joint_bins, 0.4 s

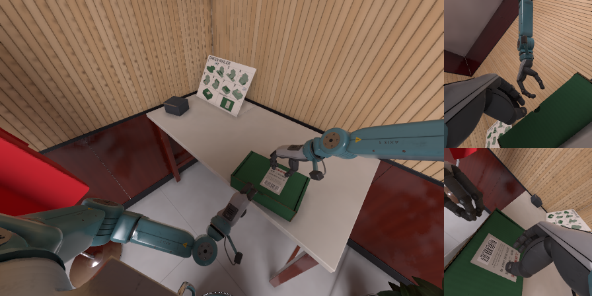R joints 114 11 -142 80 -26 14 136, 563 -33 904, 4 -1 -100, 44 90 1, 34, tips 15 22 124, 21 71 126, 4 71 125. L joints 33 32 -87 104 -83 -67 113, 452 41 875, 87 -27 -42, -40 13 -91, 4, tips 16 -38 123, 21 -56 124, 4 -58 124. Torso joints 304. Base. Head 22 44. Camera 146 30 1364, 67 27 -69, 37 -93 0

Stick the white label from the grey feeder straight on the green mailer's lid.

129 129 132 131 126 132 123 90 128 128 128 128 128 128 128 128 128 127 134 127 107 116 129 157 26 128 128 128 128 128 128 128 128 128 128 128 128 128 128 128
